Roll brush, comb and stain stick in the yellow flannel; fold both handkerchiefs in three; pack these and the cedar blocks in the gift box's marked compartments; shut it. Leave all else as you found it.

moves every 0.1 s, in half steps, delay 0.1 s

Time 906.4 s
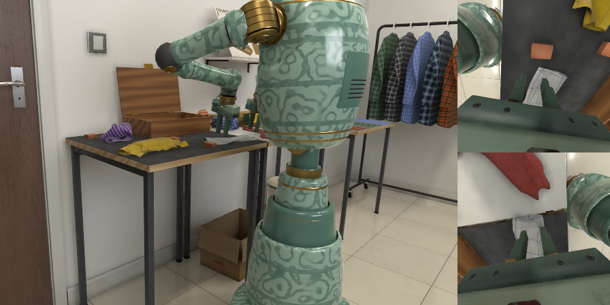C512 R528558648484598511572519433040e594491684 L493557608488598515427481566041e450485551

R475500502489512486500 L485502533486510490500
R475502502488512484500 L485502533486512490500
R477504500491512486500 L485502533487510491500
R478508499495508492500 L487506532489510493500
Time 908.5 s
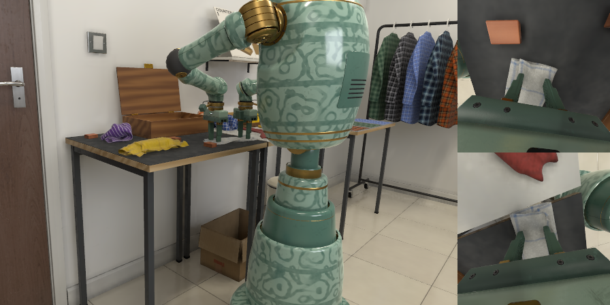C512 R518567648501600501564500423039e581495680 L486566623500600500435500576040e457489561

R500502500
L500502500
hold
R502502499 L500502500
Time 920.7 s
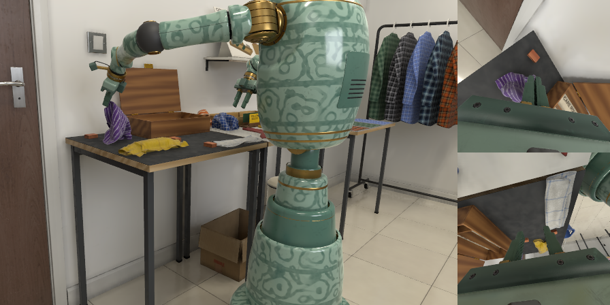C512 R511534660465587465574503433039e603483687 L379528606458583537507462592002e440472526

L528418496499494491500
L533418496498492489500
L539420494501492487500
L543424494503492486500e499458484
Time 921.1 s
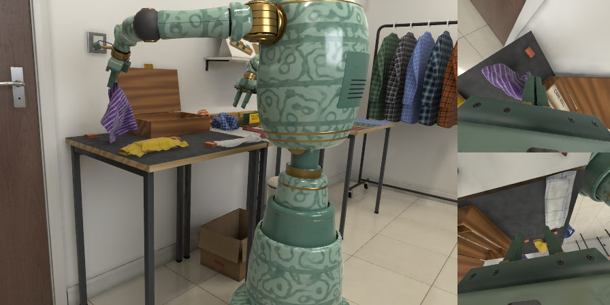C512 R511534660465587465574503433039e603483687 L384511605461585535501462593002e439464522

L548428493503490486500
L555430494502490485500
L559432496502492485500
L564438500502490485500
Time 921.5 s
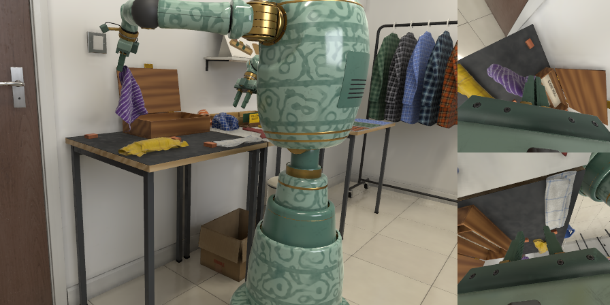C512 R511534660465587465574503433039e603483687 L395495604467588534490461591002e440455518

L570446506504488483500
L577454510504486483500
L582462514504484483500
L583470519504484483500
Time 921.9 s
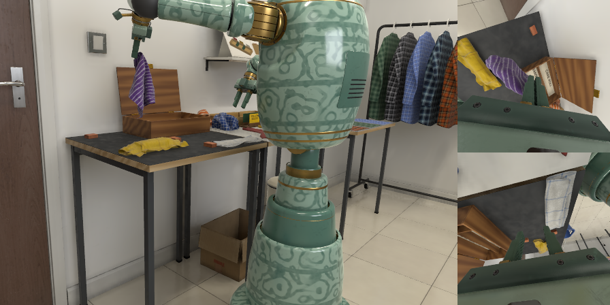C512 R511534660465587465574503433039e603483687 L410483604473590534477460589002e440449517

Re500502500 L585474522505484482500e506468513
L587476521505484482500
L585478522504486483500
L584480525504486483500
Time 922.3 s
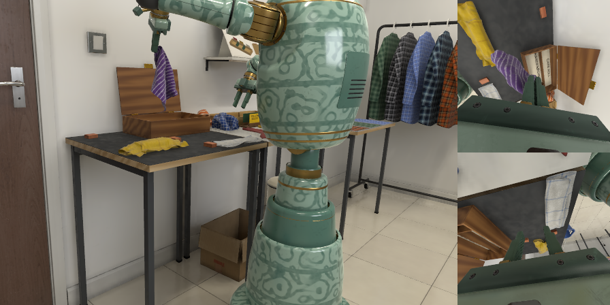C512 R511534660465587465574503433039e603483687 L428477609480592535462460583002e441442519

L584482528504484483500
L583484530505484485500
L582488533503484486500
L578492538504484488500
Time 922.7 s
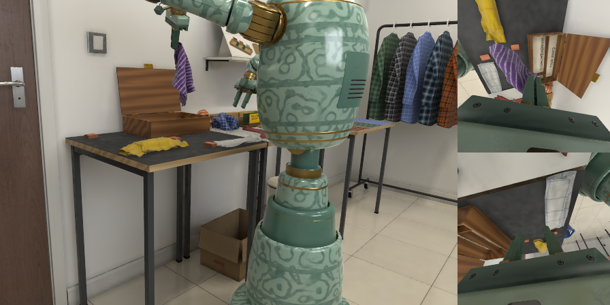C512 R511534660465587465574503433039e603483687 L446474615486592535448463577002e443436525

L576496542504486488500
L575498545504486488500
L574498543504484488500
L567498538505486490500
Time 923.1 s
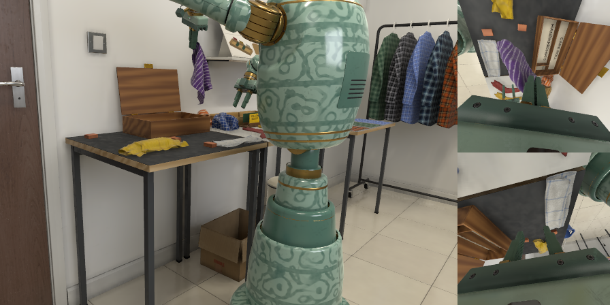C512 R511534660465587465574503433039e603483687 L463473624490593536436466569002e446431537

L555498531504490491500
L539498525503492493500
L528498518501494494500
L517500508
